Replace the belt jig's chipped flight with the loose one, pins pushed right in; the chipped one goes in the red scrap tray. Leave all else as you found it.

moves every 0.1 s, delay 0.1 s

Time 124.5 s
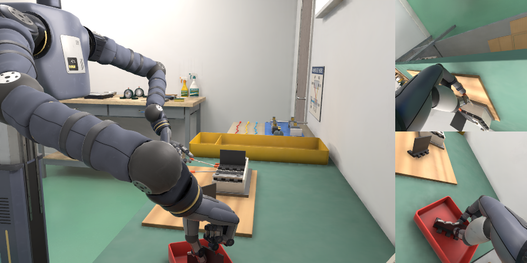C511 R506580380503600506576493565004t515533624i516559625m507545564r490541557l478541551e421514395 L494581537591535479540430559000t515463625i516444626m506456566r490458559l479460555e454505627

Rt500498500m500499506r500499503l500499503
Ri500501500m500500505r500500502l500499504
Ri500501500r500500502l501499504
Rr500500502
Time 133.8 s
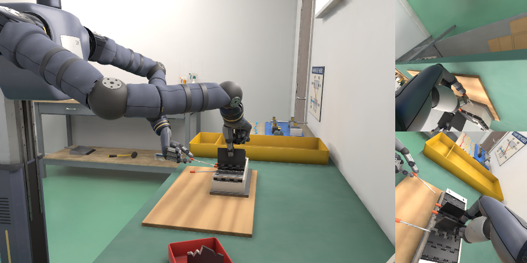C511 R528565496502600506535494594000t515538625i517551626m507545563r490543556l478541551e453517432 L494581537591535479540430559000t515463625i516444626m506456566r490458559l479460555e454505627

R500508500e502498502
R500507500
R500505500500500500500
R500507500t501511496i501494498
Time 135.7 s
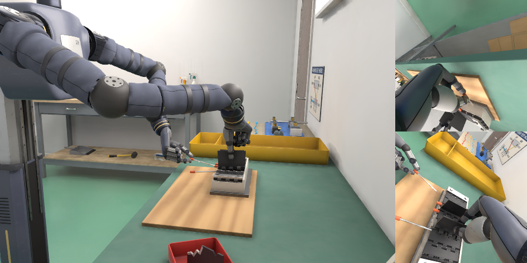C511 R529566496501600504534495594000t516539625i517552626m507545563r490543556l478541551e453517433 L494581537591535479540430559000t515463625i516444626m506456566r490458559l479460555e454505627

R501501501501498505500
R501500501502498505500t500511496i501493497
R501501500501498504500
hold
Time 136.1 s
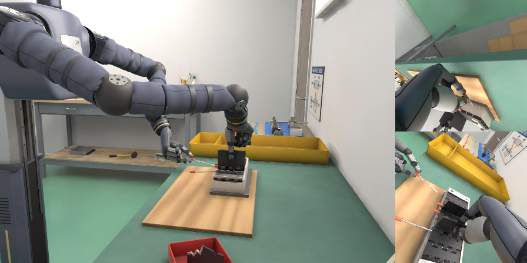C511 R529567496494600506531496595000t515538625i517551625m507545563r490543556l478541551e455515437 L494581537591535479540430559000t515463625i516444626m506456566r490458559l479460555e454505627

R500500499500500501500
hold
hold
R500501500499501501500
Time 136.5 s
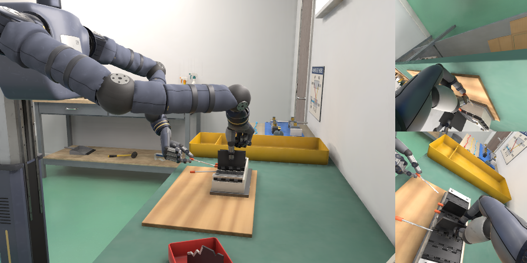C511 R529567496493600506531496595000t515538625i517551625m507545563r490543556l478541551e456515437 L494581537591535479540430559000t515463625i516444626m506456566r490458559l479460555e454505627

R501502500498502502500
R501503500498502502500
R500504501
R500505500
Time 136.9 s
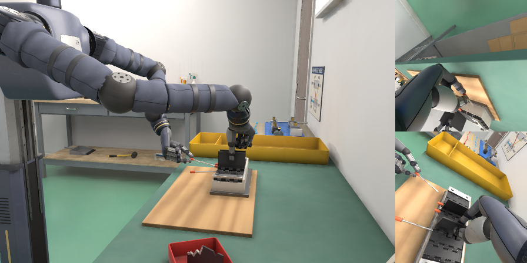C511 R529568496491600504534499594000t515538625i517551625m507545563r490543556l478541551e456515439 L494581537591535479540430559000t515463625i516444626m506456566r490458559l479460555e454505627

R500505500
hold
hold
hold
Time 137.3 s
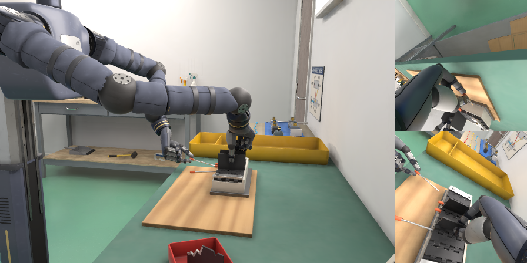C511 R529569496491600504534499594000t515538625i517551625m507545563r490543556l478541551e456515439 L494581537591535479540430559000t515463625i516444626m506456566r490458559l479460555e454505627

Rt500506498i500497499
Rt501500500i500501500
Rt500499500i500502501
Rt500498500i499503501
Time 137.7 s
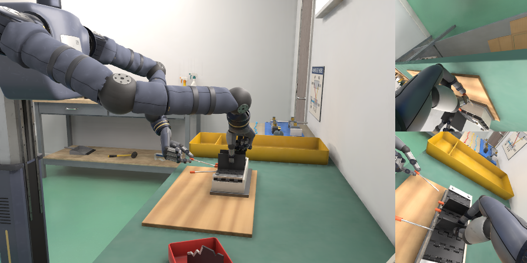C511 R529569496491600504534499594000t515535625i517551625m507545563r490543556l478541551e456515439 L494581537591535479540430559000t515463625i516444626m506456566r490458559l479460555e454505627

Rt500497499i499505501
Rt500493499i499512500m500499503r500499502l500499502
Rt500493500i499511500m500500506r500497503l501497503
Rt500497500i499508499m500500506r500498506l500498505
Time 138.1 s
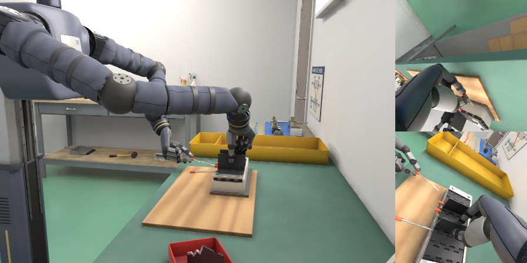C511 R529569496491600504534499594005t515531624i516557626m507544565r490542557l478541552e456515439 L494581537591535479540430559000t515463625i516444626m506456566r490458559l479460555e454505627

Rt500502500m500500503r500499504
Rm500500502r500500503l500500502
Ri500499500m499500502r500500502l501500502
Rr500500502
R499493500m500500502r500500502l501500502
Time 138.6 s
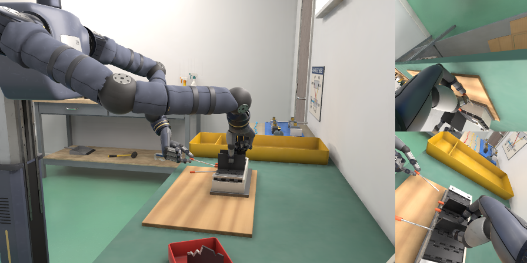C511 R529569496491600504534499594007t515531624i515562626m506544570r490540563l478539557e456515439 L494581537591535479540430559000t515463625i516444626m506456566r490458559l479460555e454505627

R499480500m500500502r500500502l500500502
R497470500498499498500m500500502r500500502
R491470502495497495500m500500502r500500502
R484480503492495492500
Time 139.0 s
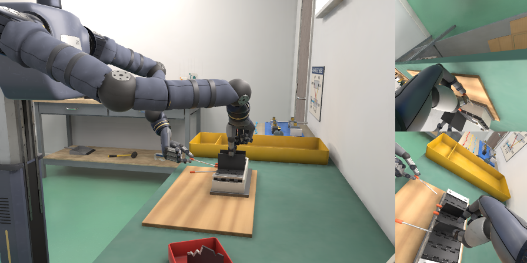C511 R529562496492600503533500594007t515531624i515562626m506544572r490540565l478539559e456513437 L494581537591535479540430559000t515463625i516444626m506456566r490458559l479460555e454505627

R480492504490494489500m500499501e493497479
R478502504489494488500e492498480
R477505504489493488500
R477506504488493488500
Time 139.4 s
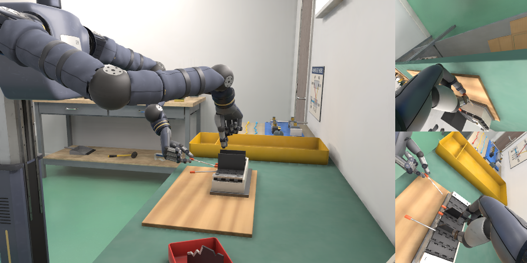C511 R521558497510599487525510596006t515531624i515562626m506543574r490540566l478539559e453511426 L494581537591535479540430559000t515463625i516444626m506456566r490458559l479460555e454505627

R477506504488494488500
R477505505488494488500
R477505504489493488500
R477506504489493488500
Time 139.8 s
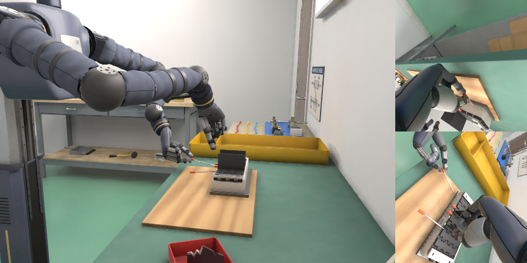C511 R513560498527593474520521596006t515531624i515561626m506543574r490540566l478539559e451512423 L494581537591535479540430559000t515463625i516444626m506456566r490458559l479460555e454505627

R477507504488493488500
R478506504488493487500
R478506504488494487500
R477507503488494488500
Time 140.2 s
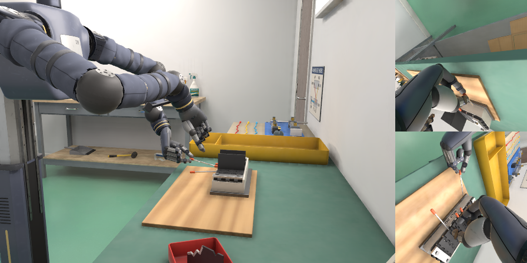C511 R503562499549578462515536592006t515531624i515561626m506543574r490540566l478539559e450514422 L494581537591535479540430559000t515463625i516444626m506456566r490458559l479460555e454505627

R477507504488493488500
R478507503488493488500
R478507503488494488500
R479508503488494487500
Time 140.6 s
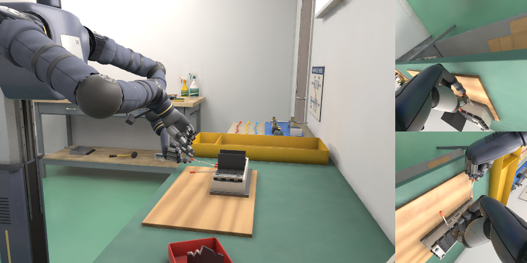C511 R494564501566560455514549586006t515531624i515561626m506543574r490540566l478539559e449517425 L494581537591535479540430559000t515463625i516444626m506456566r490458559l479460555e454505627

R481510503488493487500
R483513502488493488500e501508511
R486516502488494488500e501509513
R490519501489494488500e499511513
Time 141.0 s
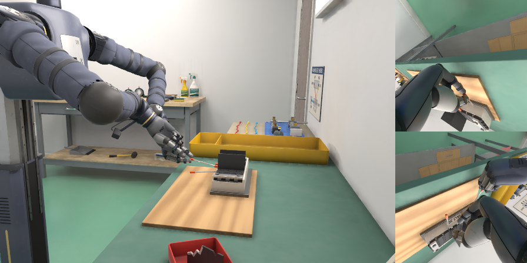C511 R487567502578542453516559579006t515531624i515561626m506543574r490540566l478539559e449520428 L494581537591535479540430559000t515463625i516444626m506456566r490458559l479460555e454505627

R493522501489494488500e498512512
R499522499490494489500
R506521498492495491500
R513518497494497494500
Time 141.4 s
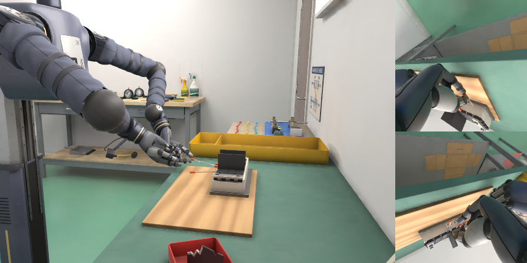C511 R485576502588518456521569570006t515531624i515561626m506543574r490540566l478539559e448525434 L494581537591535479540430559000t515463625i516444626m506456566r490458559l479460555e454505627

R517513497
R514507497
R507503498
hold
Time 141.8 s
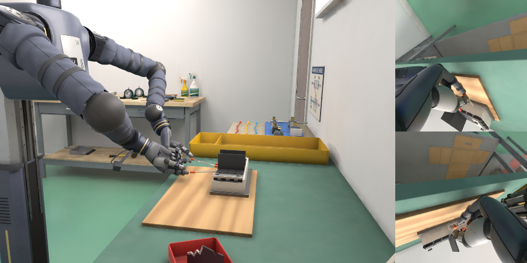C511 R491581501589512457523571567006t515531624i515561626m506543574r490540566l478539559e448525434 L494581537591535479540430559000t515463625i516444626m506456566r490458559l479460555e454505627

hold
hold
R504500499
R508500498
R510500498
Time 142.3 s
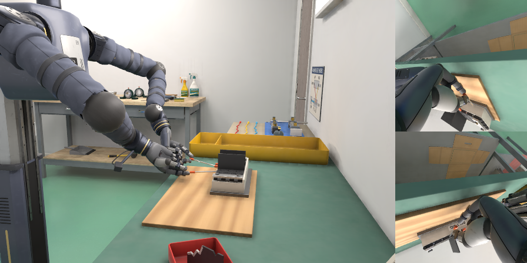C511 R492581500589513457522570567006t515531624i515561626m506543574r490540566l478539559e449525434 L494581537591535479540430559000t515463625i516444626m506456566r490458559l479460555e454505627

R508501498500499499500
R505501499
hold
hold
